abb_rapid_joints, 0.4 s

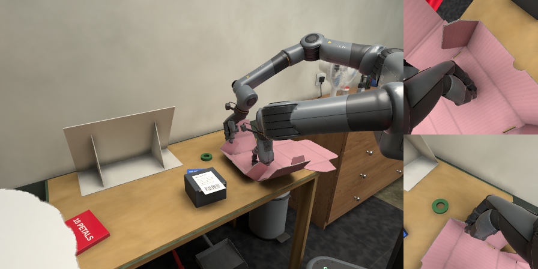R joints 95 48 -112 76 -92 51 -82, 636 -125 92, -9 31 -95, 73 -63 -27, 0, tips 17 37 123, 24 51 125, 6 51 124, -13 42 57. L joints 76 25 -91 96 77 -71 -135, 504 -81 25, 44 -41 -80, 59 -54 60, 0, tips 17 -37 123, 24 -49 123, 6 -45 121, -13 -51 121. Torso joints 616. Base. Camera 292 859 592, 40 -82 -41, -90 -43 -3
T_ROB_R: MoveAbsJ [95.1,47.8,-112.1,76.3,-91.8,51.1,-82.5], vmax, fine, tool0;
T_ROB_R: g_MoveTo 0.0;
T_ROB_R: Set_thumb [16.8,36.5,123.2];
T_ROB_R: Set_index [23.8,51.0,124.8];
T_ROB_R: Set_middle [5.6,51.4,124.3];
T_ROB_R: Set_ring [-13.5,42.2,56.7];
T_ROB_L: MoveAbsJ [76.1,24.6,-91.1,95.6,76.8,-71.3,-134.6], vmax, fine, tool0;
T_ROB_L: g_MoveTo 0.0;
T_ROB_L: Set_thumb [16.6,-37.3,123.1];
T_ROB_L: Set_index [23.7,-48.8,122.9];
T_ROB_L: Set_middle [5.6,-45.2,120.6];
T_ROB_L: Set_ring [-12.9,-51.1,121.1];
Set_torso [615.7];
Set_base [0.0,0.0,0.0];

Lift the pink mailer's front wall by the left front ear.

T_ROB_R: MoveAbsJ [94.6,60.7,-116.4,93.6,-107.8,34.2,-59.2], vmax, fine, tool0;
T_ROB_R: Set_thumb [20.4,60.9,113.0];
T_ROB_R: Set_index [22.9,37.9,119.2];
T_ROB_R: Set_middle [5.6,40.6,118.5];
T_ROB_R: Set_ring [-13.3,41.4,57.1];
T_ROB_L: MoveAbsJ [75.7,24.0,-91.7,94.5,76.3,-70.9,-134.7], vmax, fine, tool0;
T_ROB_L: g_MoveTo 0.3;
T_ROB_L: Set_thumb [17.2,-40.6,122.3];
T_ROB_L: Set_index [23.6,-52.4,124.2];
T_ROB_L: Set_middle [5.6,-52.5,124.4];
T_ROB_L: Set_ring [-13.4,-51.0,121.1];
Set_torso [614.4];
